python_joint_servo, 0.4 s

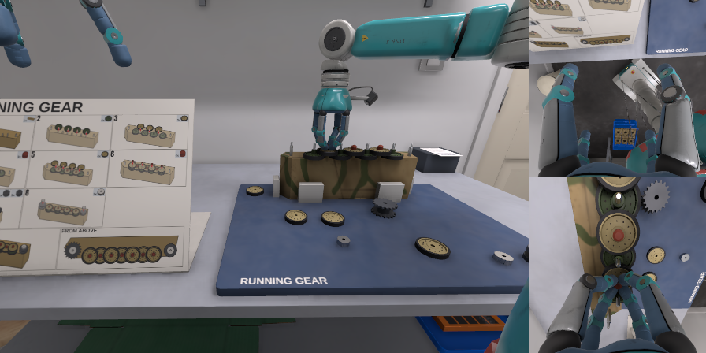R joints 36 85 -30 92 -91 93 103, 422 -527 959, 0 1 -100, -5 100 1, 6, tips 0 -10 122, 10 0 123, 0 10 123, -9 0 123. L joints 110 19 -71 75 -73 97 -10, 416 -52 1111, 0 0 -100, 0 -100 0, 126, tips 0 73 123, 73 0 123, 0 -73 123, -73 0 123. Torso joints 445. Base. Head -43 21. Camera 145 -64 1077, 68 -64 -36, -68 -73 0
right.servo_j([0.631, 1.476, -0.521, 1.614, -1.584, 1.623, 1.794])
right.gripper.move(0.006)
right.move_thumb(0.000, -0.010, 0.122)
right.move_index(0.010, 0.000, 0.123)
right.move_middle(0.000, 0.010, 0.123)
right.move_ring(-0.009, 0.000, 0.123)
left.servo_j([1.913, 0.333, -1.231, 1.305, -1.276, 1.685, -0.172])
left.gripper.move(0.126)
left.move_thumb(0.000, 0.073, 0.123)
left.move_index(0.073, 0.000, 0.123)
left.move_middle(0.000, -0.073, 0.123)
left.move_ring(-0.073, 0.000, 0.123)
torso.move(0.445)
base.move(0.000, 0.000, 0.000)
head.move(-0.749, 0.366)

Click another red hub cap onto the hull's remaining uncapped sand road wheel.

right.servo_j([0.628, 1.473, -0.523, 1.612, -1.588, 1.619, 1.792])
right.gripper.move(0.000)
right.move_thumb(0.000, 0.004, 0.113)
right.move_index(-0.014, 0.000, 0.107)
right.move_middle(0.000, -0.012, 0.109)
right.move_ring(0.013, 0.000, 0.108)
left.servo_j([1.914, 0.332, -1.231, 1.302, -1.276, 1.685, -0.174])
